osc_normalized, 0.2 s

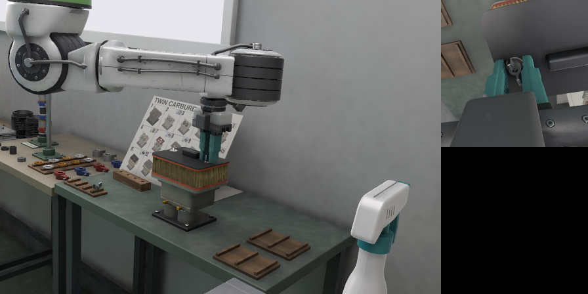R 752 -33 995, 0 0 -100, 1 100 0, 21. Base. Camera -104 -782 1306, 75 62 -24, 65 -75 8

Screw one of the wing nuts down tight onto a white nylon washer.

[0.000, 0.000, 0.000, 0.000, 0.000, 0.000, 0.85, 0.000, 0.000, 0.000]
